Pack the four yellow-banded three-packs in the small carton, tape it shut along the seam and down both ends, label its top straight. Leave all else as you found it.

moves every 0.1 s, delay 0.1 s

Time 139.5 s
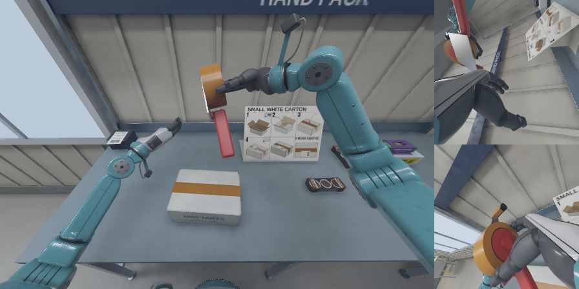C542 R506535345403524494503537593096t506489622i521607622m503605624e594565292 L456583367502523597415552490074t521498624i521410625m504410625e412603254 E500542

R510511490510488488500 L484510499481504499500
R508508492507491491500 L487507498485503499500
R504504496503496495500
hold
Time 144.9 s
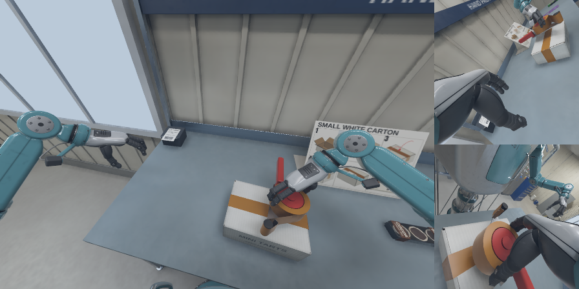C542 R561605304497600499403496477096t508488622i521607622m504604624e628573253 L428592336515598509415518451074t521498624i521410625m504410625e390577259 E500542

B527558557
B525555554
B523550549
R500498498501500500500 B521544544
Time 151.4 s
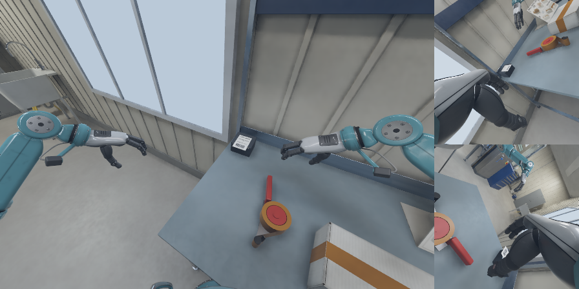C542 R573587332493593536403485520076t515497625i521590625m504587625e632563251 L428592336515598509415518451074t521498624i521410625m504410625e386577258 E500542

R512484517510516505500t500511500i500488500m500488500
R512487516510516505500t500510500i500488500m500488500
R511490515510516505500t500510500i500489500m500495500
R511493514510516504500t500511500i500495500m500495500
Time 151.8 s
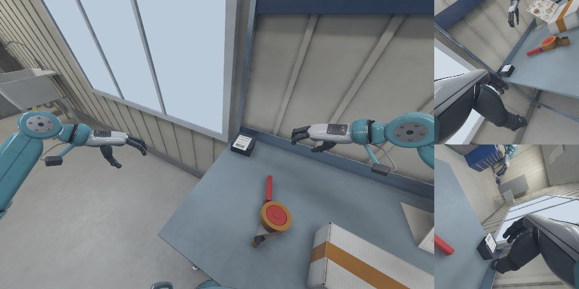C542 R578580340497587550412474539050t515509625i521574625m504572625e634560247 L428592336515598509415518451074t521498624i521410625m504410625e386577258 E500542

R511495513509516504500t500511500i500496500
R511496512510516505500t500511500
R511497511510516505500t500506499i500494499m500497499
R510498510509516504500t500501500i500499500m500499500
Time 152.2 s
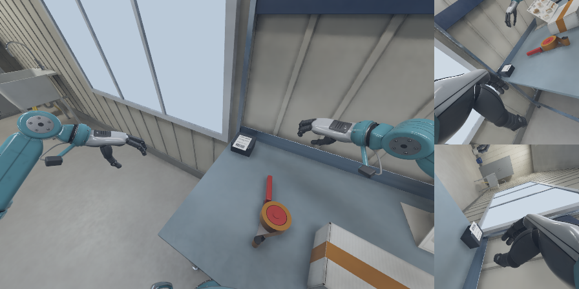C542 R583577346505579561425462554031t515522625i521568625m504567625e635560243 L428592336515598509415518451074t521498624i521410625m504410625e386577258 E500542

R510499510509516504500t500502500i500501500m500501500
R510500510510517505500
R511501509510517505500m500501500
R510501508510517504500
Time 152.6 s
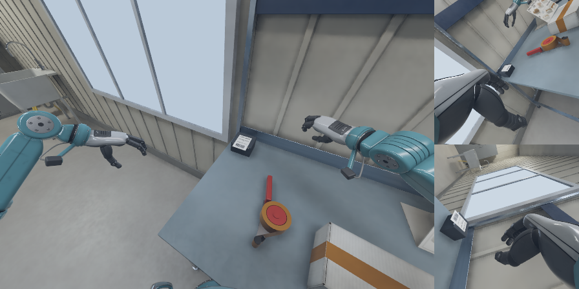C542 R588576350514571569442450564027t515525625i521567625m504567625e631571242 L428592336515598509415518451074t521498624i521410625m504410625e386577258 E500542

R510502507510517504500
R509503507509517504500
R509504506509516504500
R509504505510516504500
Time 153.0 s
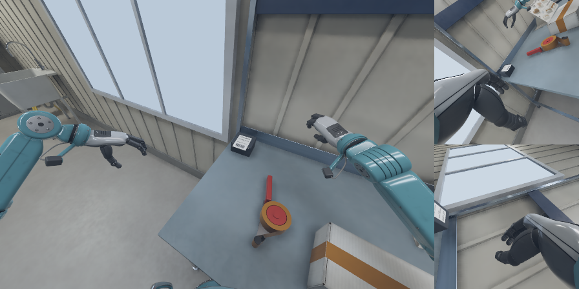C542 R592576354527563573462437568026t515526625i521567625m504568625e618589242 L428592336515598509415518451074t521498624i521410625m504410625e386577258 E500542

R508506503510517504500
R508508502509517504500
R507510500509517504500
R507511498509517504500
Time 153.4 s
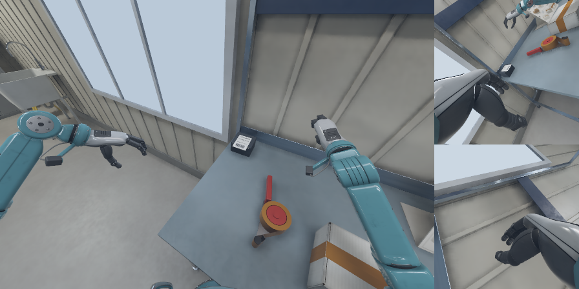C542 R597578355540555573483426565026t515526625i521567625m504568625e600604243 L428592336515598509415518451074t521498624i521410625m504410625e386577258 E500542

R507513496510517504500e449518496
R506514495510516504500e458511495
R505516494509516504500e464508496
R505516493509517504500e469505497
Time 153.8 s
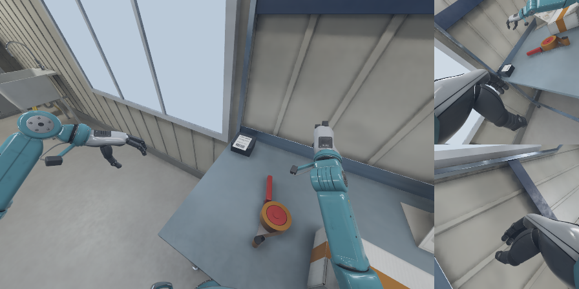C542 R600584353554548569502417556026t515526625i521567625m504568625e579612241 L428592336515598509415518451074t521498624i521410625m504410625e386577258 E500542

R505517492509517504500e478503498
R505518491509516504500e489501499
R505520489509516504500e499500501
R505520488510517504500e506499504
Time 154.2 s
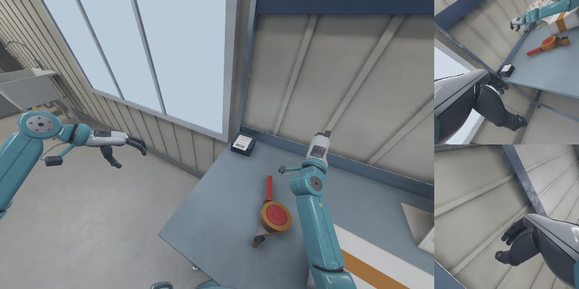C542 R603591350566544561520412542026t515526625i521567625m504568625e570613240 L428592336515598509415518451074t521498624i521410625m504410625e386577258 E500542

R504520488510517505500e508498507
R503518489509514504500e506498508
R502510493505508502500e503499506
R501503498501503501500e501499503
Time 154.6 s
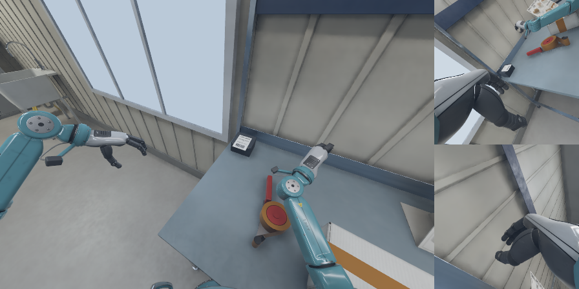C542 R605599344576541551533409524026t515526625i521567625m504568625e572613242 L428592336515598509415518451074t521498624i521410625m504410625e386577258 E500542

hold
hold
hold
B500500505
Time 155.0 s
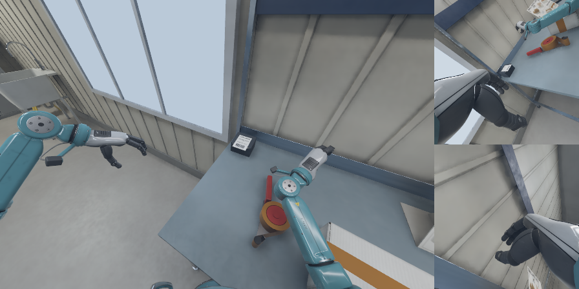C542 R605600344577541549534409522026t515526625i521567625m504568625e573613243 L428592336515598509415518451074t521498624i521410625m504410625e386577258 E500542

B500500516
B501500531
B502500544
R500500500 B502501555
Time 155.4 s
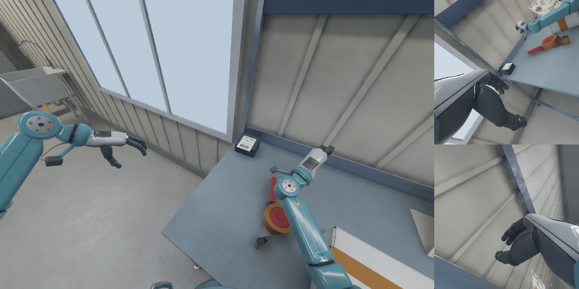C542 R605600344577541549534409522026t515526625i521567625m504568625e572613243 L428592336515598509415518451074t521498624i521410625m504410625e386577259 E500542

B502501564
B502501569
B502501571
B503501570
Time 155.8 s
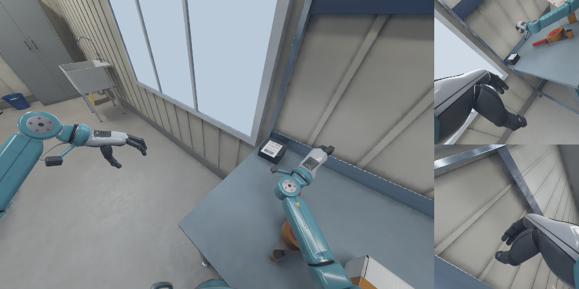C542 R605600344577541549534409522026t515526625i521567625m504568625e573613243 L428592336515598510415518451074t521498624i521410625m504410625e386577258 E500542

B503500566
B502500558
B501501548
B501501536
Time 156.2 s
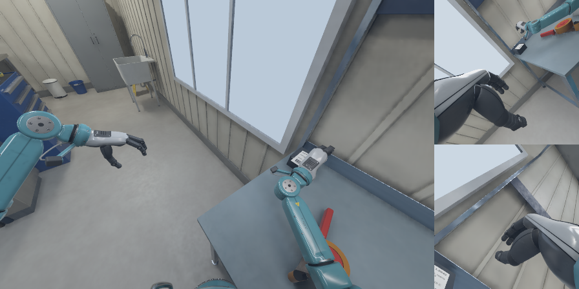C542 R605600344577541549534409522026t515526625i521567625m504568625e573613243 L428592336515598510415518451074t521498624i521410625m504410625e386577258 E500542

B501500522
hold
hold
hold
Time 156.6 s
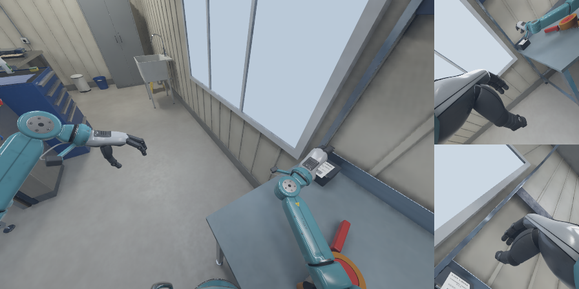C542 R605600344577541549534409522026t515526625i521567625m504568625e573613243 L428592336515598510415518451074t521498624i521410625m504410625e386577258 E500542

hold
hold
hold
R500504500
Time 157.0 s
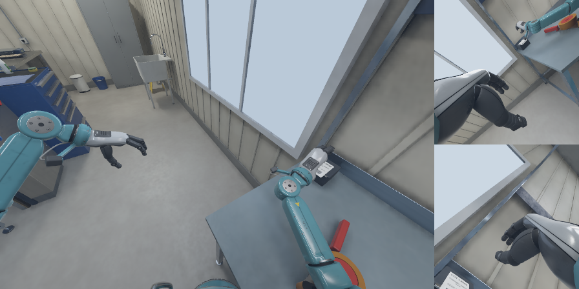C542 R605600344577541549534409522026t515526625i521567625m504568625e573613243 L428592336515598509415518451074t521498624i521410625m504410625e386577258 E500542

R499521501e512498501
R498540501e521496504
R499550501e514497506
R499551501e502498507
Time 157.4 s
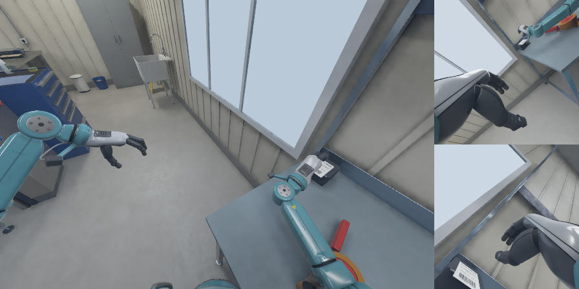C542 R604611344577540549534409522026t515526625i521567625m504568625e577612243 L428592336515598509415518451074t521498624i521410625m504410625e386577258 E500542

R498551501e500497512
R498548501e497496515
R499530500
R499511500
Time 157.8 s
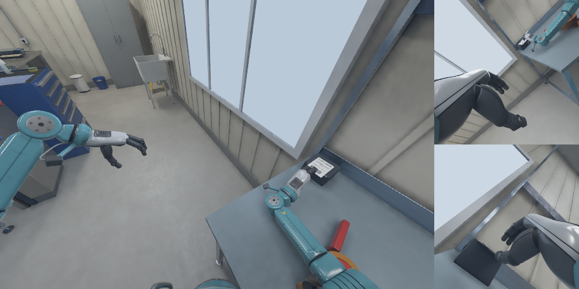C542 R604631344577540549534408522026t515526625i521567625m504568625e578611248 L428592336515598509415518451074t521498624i521410625m504410625e386577258 E500542

hold
R500500500
hold
R506501504
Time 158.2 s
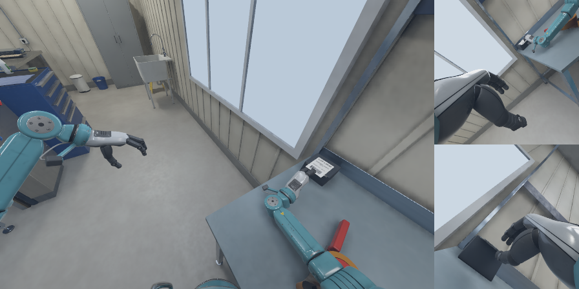C542 R604632344577541549534409522026t515526625i521567625m504568625e577610249 L428592336515598509415518451074t521498624i521410625m504410625e386577258 E500542

R515503509
R522503514
R523502515
R521501513
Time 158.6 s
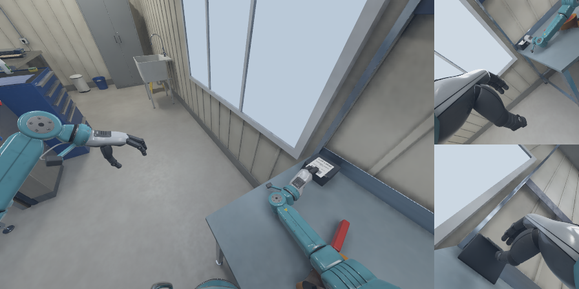C542 R610633349577540549534409522026t515526625i521567625m504568625e578609253 L428592336515598509415518451074t521498624i521410625m504410625e386577258 E500542

R517501510
R511500506
R504500503
hold
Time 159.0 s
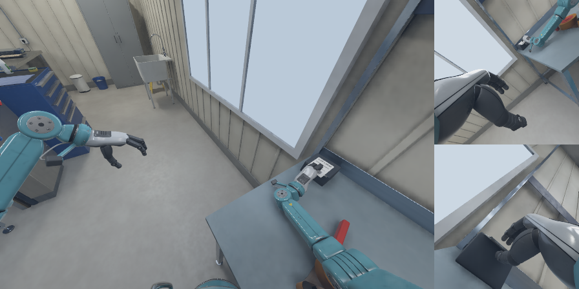C542 R616634352577541549534409522026t515526625i521567625m504568625e580607257 L428592336515598509415518451074t521498624i521410625m504410625e386577258 E500542

hold
R500500500
Rt500503500i500498500m500498500
Rt500506500i500495500m500495500
hold
Rt500505500i500495500m500495500
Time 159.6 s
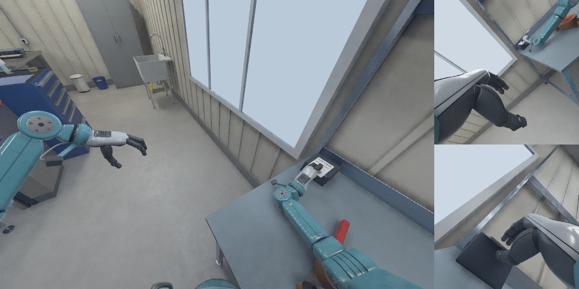C542 R616634352577541549534409522022t515529625i521565625m504566625e580607258 L428592336515598509415518451074t521498624i521410625m504410625e386577258 E500542

Rt500505500i500495500m500495500
Rt500505500i500495500m500495500
Rt500505500i500495500m500495500
Rt500505500i500495500m500495500
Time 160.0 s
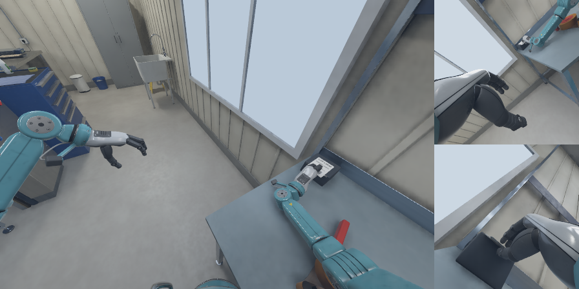C542 R616634352577541549534409522009t516535625i521559625m504559625e580607257 L428592336515598509415518451074t521498624i521410625m504410625e386577258 E500542

Rt499505500i500495500m500495500
Rt499505500i500494500m500495500
Rt500508497i500495498m500497499
Rt503524489i499485492m501493495
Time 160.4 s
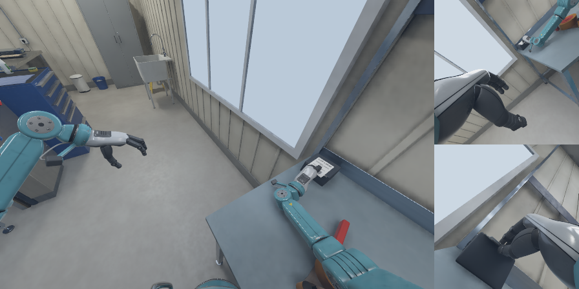C542 R616634352577541549534409522001t515539625i521554626m504555626e580607258 L428592336515598509415518451074t521498624i521410625m504410625e386577258 E500542

Rt505537478i498476486m501488492
Rt506539476i497473485m501486492
Rt505536478i497473485m500485492
hold
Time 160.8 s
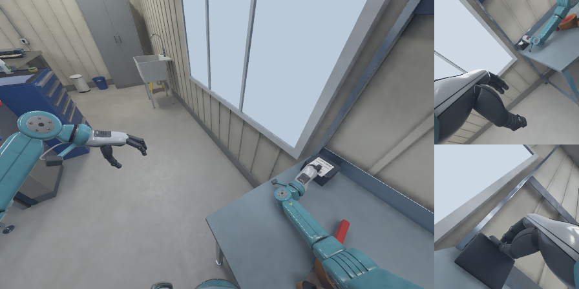C542 R617633352577540549534408522000t516544623i521554625m506554625e580607258 L428592336515598509415518451074t521498624i521410625m504410625e386577259 E500542

hold
Rt506536478i498474485
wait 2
R499496500 L519504495t494494500i500506500m500505500
R499489500m496484491 L538507490500501500500
